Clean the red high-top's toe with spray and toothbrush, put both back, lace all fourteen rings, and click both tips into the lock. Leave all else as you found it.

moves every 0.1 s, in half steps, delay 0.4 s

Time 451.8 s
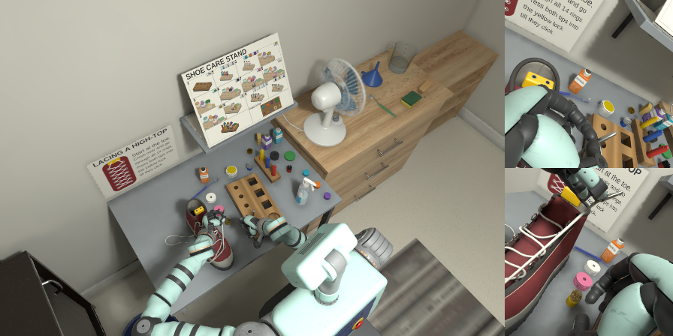C557 R504839402473596493442490581006t514526591i515553592m505536562e585851382 L483818411574526562567462436000t515468591i517456592m505462554e439793298

L499436506510494500500t502496498e505496524
L497436507508492500500e505500524
L497438507508492500500e503490526
L497438507510492498500e503482526
L497436507510492498500e505490527
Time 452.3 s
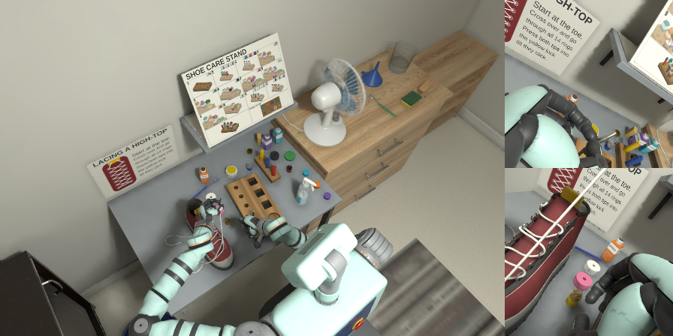C557 R504839402473596493442489581006t514526591i515553592m505536562e585851382 L481800414569521569571468438000t515468591i517456592m505462554e439787299

L497434507508492500500e508502533
L499436506508492500500
L499438506508494500500
L497436507508494500500
L497436505510492500500
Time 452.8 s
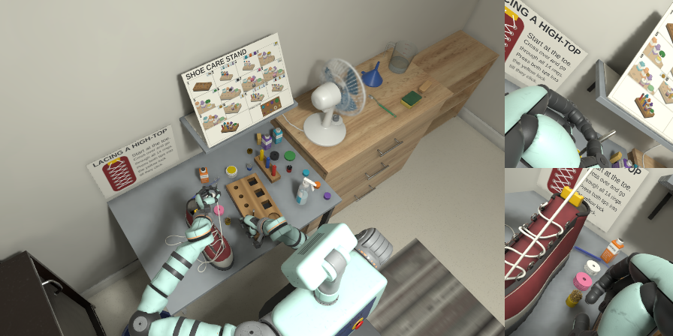C557 R504839402473596493442489581006t514526591i515553592m505536562e585851382 L478781416564514576576472441000t516468591i517456592m505462554e439783301

L496436499510492498500
L491440487507494497500
L490440478508494498500
L489440474508494498500
L489440476508494498500e502476500
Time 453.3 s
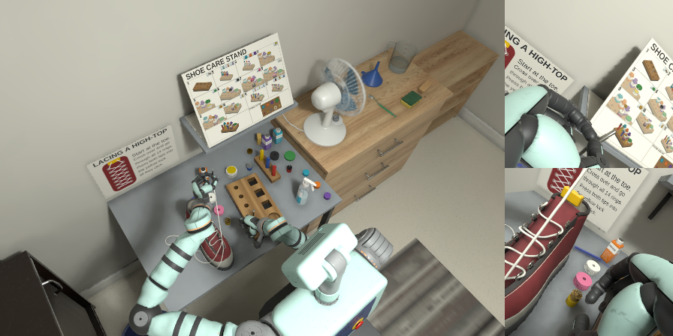C557 R504839402473596493442489581006t514526591i515553592m505536562e585851382 L476763418559508581580477444000t516469591i517456592m505462554e439778305

L490440478506494499500
L490440478506496497500
L489440476507496497500
L489438476508494498500
L489440476508494498500
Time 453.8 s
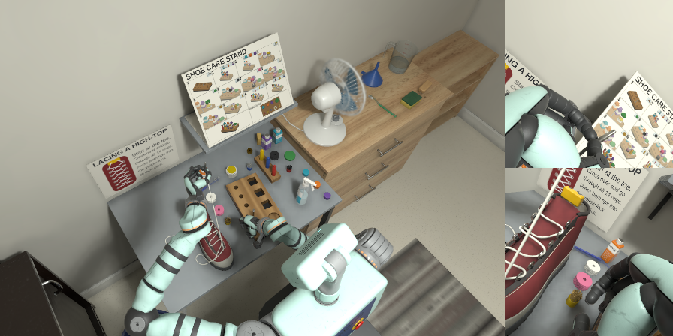C557 R504839402473596493442489581006t514526591i515553592m505536562e585851382 L471746413554501584583479448000t516469591i517456592m505462554e439770302

L494454481
L500478492
L504494497502500500500
hold
L506502499
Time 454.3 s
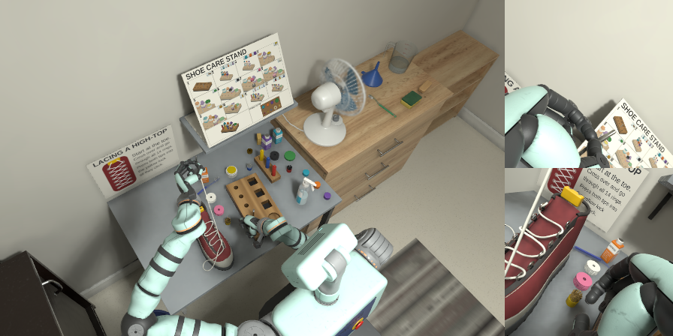C557 R504839402473596493442489581006t514526591i515553592m505536562e585851382 L467729407550495587585481450000t516469591i517456592m505462554e440763297

hold
hold
hold
R503500495 L507500497
hold
